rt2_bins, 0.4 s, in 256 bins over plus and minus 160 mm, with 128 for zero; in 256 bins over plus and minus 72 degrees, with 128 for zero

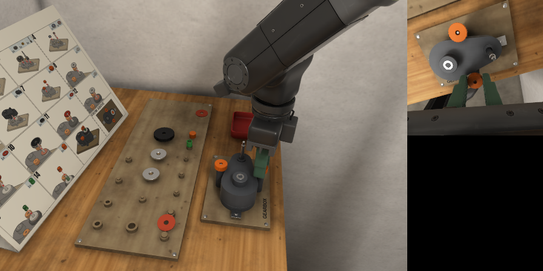R 454 -2 64, 0 0 -100, 58 -81 0, 24. Camera 128 360 498, 65 -45 -61, -56 -83 2

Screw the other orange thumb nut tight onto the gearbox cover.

0 128 128 128 128 128 63 255
